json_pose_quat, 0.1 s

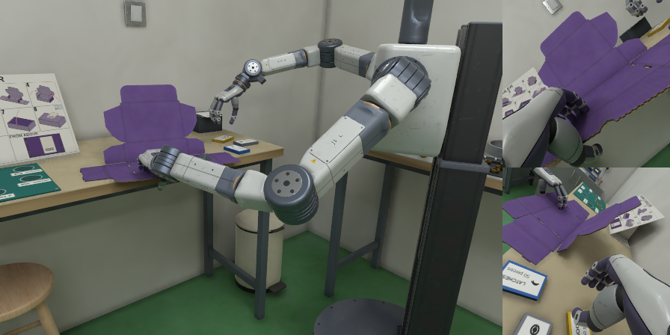R 659 -178 914, 6 8 -99, 59 80 10, 41, tips 15 19 124, 21 74 125, 4 78 125, -12 79 122, -28 81 109. L 693 230 812, 42 -38 -82, -61 56 -57, 58, tips 15 -14 125, 21 -85 125, 4 -88 125, -12 -82 122, -27 -83 109. Camera 89 1115 1186, 32 -90 -31, -94 -34 3
{"right": {"position": [0.659, -0.178, 0.914], "rotation": [0.018, 0.314, 0.948, 0.047], "gripper": 0.041, "thumb": [0.015, 0.019, 0.124], "index": [0.021, 0.074, 0.125], "middle": [0.004, 0.078, 0.125], "ring": [-0.012, 0.079, 0.122], "little": [-0.028, 0.081, 0.109]}, "left": {"position": [0.693, 0.230, 0.812], "rotation": [0.120, -0.384, 0.874, -0.272], "gripper": 0.058, "thumb": [0.015, -0.014, 0.125], "index": [0.021, -0.085, 0.125], "middle": [0.004, -0.088, 0.125], "ring": [-0.012, -0.082, 0.122], "little": [-0.027, -0.083, 0.109]}}

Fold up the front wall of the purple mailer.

{"right": {"position": [0.660, -0.178, 0.913], "gripper": 0.034, "thumb": [0.015, 0.020, 0.124], "index": [0.021, 0.069, 0.125], "middle": [0.004, 0.073, 0.125], "ring": [-0.012, 0.074, 0.122], "little": [-0.028, 0.076, 0.109]}, "left": {"position": [0.695, 0.229, 0.810], "rotation": [0.093, -0.391, 0.890, -0.216], "gripper": 0.044, "index": [0.021, -0.081, 0.125], "middle": [0.004, -0.084, 0.125]}}
